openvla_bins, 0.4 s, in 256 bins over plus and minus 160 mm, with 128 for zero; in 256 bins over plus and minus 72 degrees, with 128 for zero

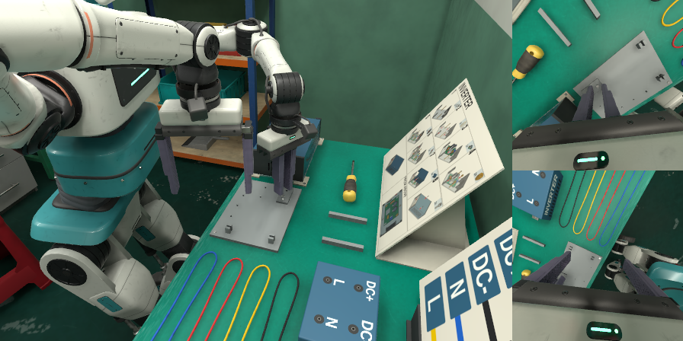R -84 28 648, 3 82 57, -100 1 4, 128. L 68 40 860, 2 82 57, -77 38 -51, 20. Base. Camera 579, -3 -82 -57

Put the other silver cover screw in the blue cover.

128 128 128 128 128 128 255 128 132 131 128 128 128 41 128 128 128
